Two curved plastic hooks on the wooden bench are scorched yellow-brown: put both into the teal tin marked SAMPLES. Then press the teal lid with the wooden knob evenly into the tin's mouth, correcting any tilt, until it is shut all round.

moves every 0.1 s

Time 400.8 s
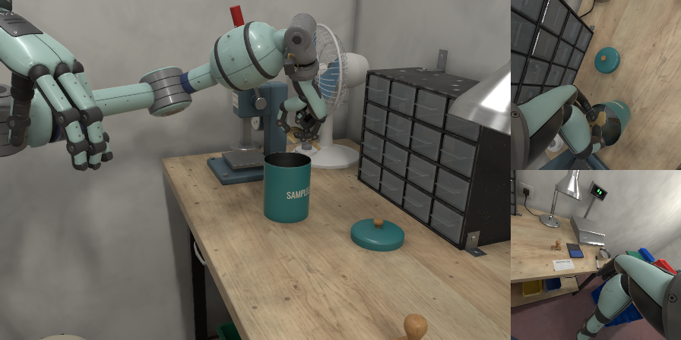C522 R450534365500600500590500457096t515488623i521606624m504606625r487607622e386480304 L516569494447580528416447491003t518467606i518442608m506455563r490457556e448548503

L482504531505492504500
L486507523504495503500
L493506511502497502500t499495498i502507496r500499500
hold
L499500499
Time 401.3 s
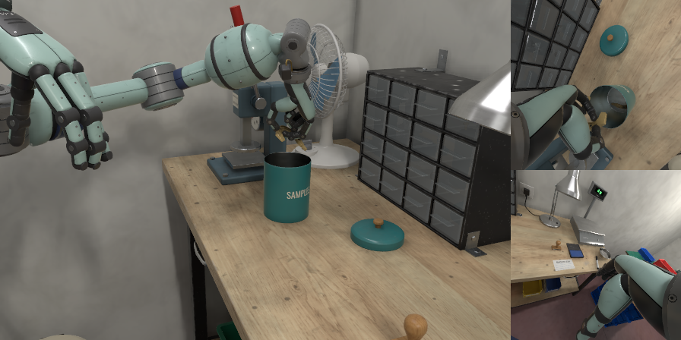C522 R450533366500600500590500457096t515488623i521606624m504606625r487607622e386481304 L512571501442577527419444482002t517466606i520442608m506455563r490457556e444546507

hold
hold
L495505503
L493512504
L494521503
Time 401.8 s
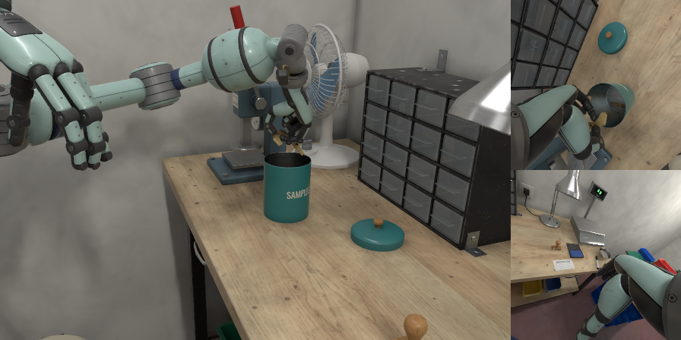C522 R449533366500600500590500457096t515488623i521606624m504606625r487607622e386481304 L511574502442577527419444482002t517466606i520442608m506455563r490456556e442546508

L497527501500501499500
L498527501
L498523501
L498517500
L498511501t501497499i500506497
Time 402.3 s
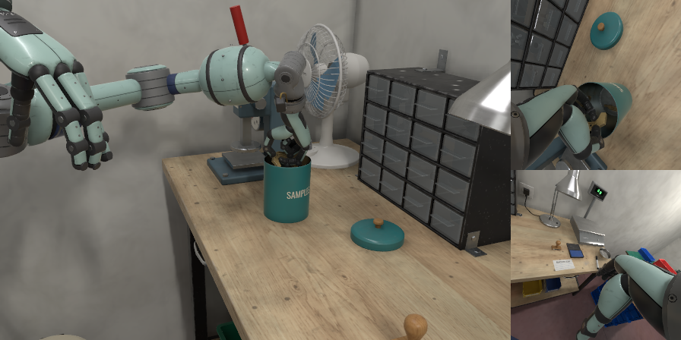C522 R449533366500600500590500457096t515488623i521606624m504606625r487607622e386481304 L510587502442577528418445483002t517466606i520442608m506455563r490456556e439547510

L498506501t500499500i500502499
Lt500501500i500499500
hold
Lt500501500i500499500
Lt500501500i500499500
